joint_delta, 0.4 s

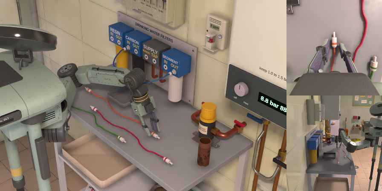R joints -53 91 70 128 -99 -87 14, 617 -128 31, 15 -27 -95, -99 -2 -15, 30. Torso joints 587. Base. Camera -373 -1306 1190, 53 66 -54, 78 -62 0

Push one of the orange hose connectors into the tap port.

R502497517502515512499500 B500500500
